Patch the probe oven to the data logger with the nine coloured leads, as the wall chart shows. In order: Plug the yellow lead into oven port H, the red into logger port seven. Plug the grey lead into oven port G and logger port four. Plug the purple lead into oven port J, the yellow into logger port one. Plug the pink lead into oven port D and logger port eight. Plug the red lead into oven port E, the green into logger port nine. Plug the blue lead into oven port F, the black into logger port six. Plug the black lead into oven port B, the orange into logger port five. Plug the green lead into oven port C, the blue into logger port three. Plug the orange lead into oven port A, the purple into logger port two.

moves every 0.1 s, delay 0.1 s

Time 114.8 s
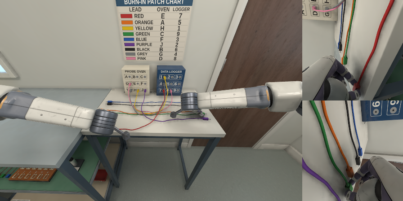C534 R573597358571571497505499600002t515535624i515560626m506544575r490540566l478540559e604532297 L434597335430571507490500400002t515466625i516441626m507457574r490460566l479461559e391527291 E500534

Rt501506498i502490497m500499498r500500499l501500499 Lt502483493i503516493l501500497
Rt502513495i503484494m500500497r500500497l501500497 Lt502484494m500500497r500500497
Rt502517494i503481493m500500497 Li503517494m500500497r500500497l501499498
Rm500500497r500500497l500500497 Lt502484495m500500497l501499498
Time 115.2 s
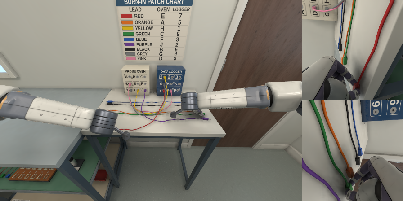C534 R573597358571571497505499600000t515536624i516559626m506544573r490540565l479540558e604532297 L434597335430571507490500400000t515464624i516442625m507456571r490460563l479461556e391527291 E500534

Rm500500497r500500497l500500498 Lm500500497r500500497l500500498
Rm500500497r500500497l500501498 Lm500500497l500500498
R499497500m500500497r500500497l501501498 L500496500t502483494m500500497r500499497l500500498
R499489500 L500488500
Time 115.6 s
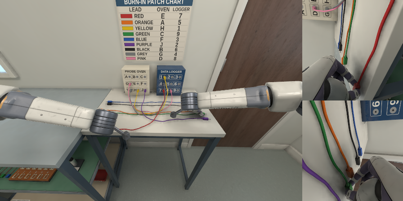C534 R573597358571571497505499600000t515537624i516558626m507544569r490540561l479540555e604532297 L434597335430571507490500400000t515464624i516443625m507456567r490460560l479460554e391527291 E500534

R500478500499496500500m500500497r500501497l500501498e504487491 L500478500500504500500m500500497r500499498l500499498
R500468499500489500500t501511496i502487495m500500497l500500498e513483482 L500470500500511500500
R498463500500483500500t501507498i502492498m500500497l500500498e518484477 L503466502500516500500m500499498r499499498
R496461504500480500500m500500497r499501499l500501499e518488477 L506466508500518500500
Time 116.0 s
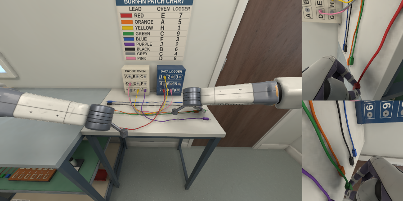C535 R573590358571571501499500600000t515536624i516558626m507544566r490541558l479541552e606528293 L434590335430571511484500401000t515464624i516442625m507456564r490459557l478459551e388524286 E500534

R493462512500480500500m500501498e514490481 L511471517500519500500
R490466518500480500500t501508497i501490496r500502499e509492486 L515479526500519500500
R488468522500480500500t501510497i501489496 L518485530500518500500
R488470523500481500500t501512496i501487495r500501499 L519488531501518500500
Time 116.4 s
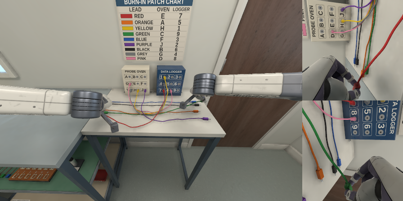C534 R570574363568571520471500596001t515536624i517558626m507545563r490542557l478542551e612523286 L438578341435571528459499409000t515464624i516442625m507455563r490458556l478459551e383522279 E500534

R487469524500480500500t501514495i502486495 L519489532501519500500
R487470525500480500500t502516494i503485494 L519490533501519499500e502501503
R487472525501480501500t502517494i503483494 L519491532500518499500
R485473526501480501500 L519490532500519499500
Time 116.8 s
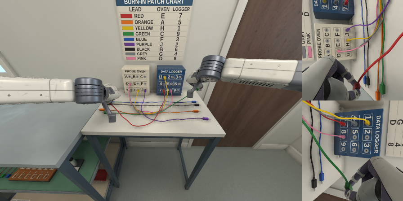C534 R564562373560571537447501585000t515536624i516558626m507545563r490543556l478542551e613522284 L446573355444570544438500422000t515464624i516442625m507455563r490458556l478459551e384522280 E500534

R484479527500480500500 L519490532500519500500
R480486530500480500500i503482493e489500511 L519490533500519500500
R478497531500481500500 L519491533500519499500
R477506530501480501500 L519492533500519499500
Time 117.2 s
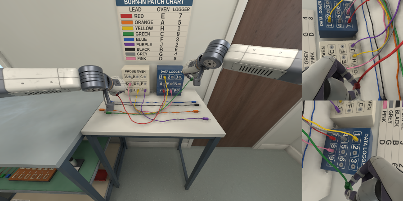C534 R557553385548571552426501567000t515537624i516558626m507545563r490543556l478542551e610522286 L454569368457571556420499440000t515464624i516442625m507455563r490458556l478459551e386523283 E500534

R482519524500480501500 L520494532501519499500
R490530516500480500500 L522498531501518500500e515503516
R496539509500480500500 L525503529500518500500t504483494r500499500l500499500e517506519
R501542504501480500500 L526510526500519500500e517513521
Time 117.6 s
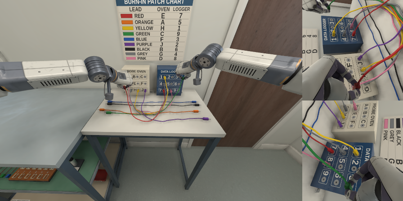C534 R549559395531571563410501544000t515537624i517558626m507545563r490543556l478542551e608528292 L463566381473571566407500463000t515464624i516443625m507455563r490458556l478459551e391524289 E500534

R503541503501480501500 L525514524500519499500
R502538503500480501500 L520515524501519499500
R502534504500480500500 L514513524501519500500
R503529506500480499500 L507510523501518501500
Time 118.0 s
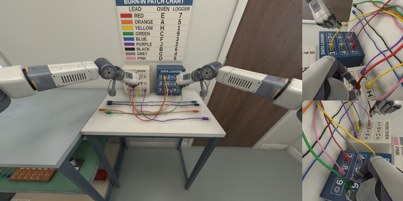C534 R548575397513571569402500518000t515537624i517558626m507545563r490543556l478542551e612542294 L473571392491571570401500487000t516464624i516443625m507455563r490457556l478458551e397531298 E500534

R502523507500484500500 L504507519500515500500
R501516506e495513506 L503505515
R500510504t503514495i501485494 L501503510501503500500
Rt502509497i500490496m500500499l500500499
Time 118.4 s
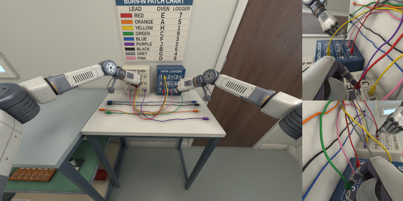C535 R549585399498571570400500497000t515537624i517558626m507545563r490543556l478542551e611552296 L476574399505571570400500507000t516464624i516443625m507455563r490457556l478458551e402543304 E500534

Rt502507498i500492497
Rm500499500l500499500 L500500500500500500500
Rm500500501
R500500501r500500501
